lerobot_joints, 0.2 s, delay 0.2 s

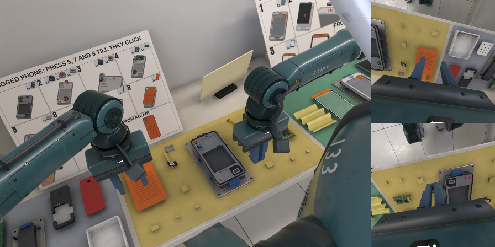R joints 78 29 -92 118 -104 87 -89, 351 -62 883, 1 1 -100, 3 100 1, 8. L joints 91 55 -97 115 88 -85 55, 410 223 932, 0 0 -100, 9 100 0, 39. Torso joints 393. Base. Camera 39 223 1422, 66 -26 -70, -47 -87 -13
{"right_j1.pos": 77.7, "right_j2.pos": 29.3, "right_j3.pos": -92.4, "right_j4.pos": 117.8, "right_j5.pos": -104.2, "right_j6.pos": 87.0, "right_j7.pos": -88.9, "right_grip.pos": 7, "left_j1.pos": 91.1, "left_j2.pos": 55.0, "left_j3.pos": -96.8, "left_j4.pos": 115.2, "left_j5.pos": 87.9, "left_j6.pos": -84.6, "left_j7.pos": 54.9, "left_grip.pos": 35, "t1.pos": 393.1, "forward.pos": 0.0, "left.pos": 0.0, "turn_left.pos": 0.0}

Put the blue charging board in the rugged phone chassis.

{"right_j1.pos": 77.1, "right_j2.pos": 16.1, "right_j3.pos": -92.3, "right_j4.pos": 107.2, "right_j5.pos": -105.3, "right_j6.pos": 87.1, "right_j7.pos": -84.9, "right_grip.pos": 5, "left_j1.pos": 91.1, "left_j2.pos": 55.0, "left_j3.pos": -96.8, "left_j4.pos": 115.2, "left_j5.pos": 87.9, "left_j6.pos": -84.5, "left_j7.pos": 54.9, "left_grip.pos": 35, "t1.pos": 393.1, "forward.pos": -0.1, "left.pos": -0.1, "turn_left.pos": 0.0}
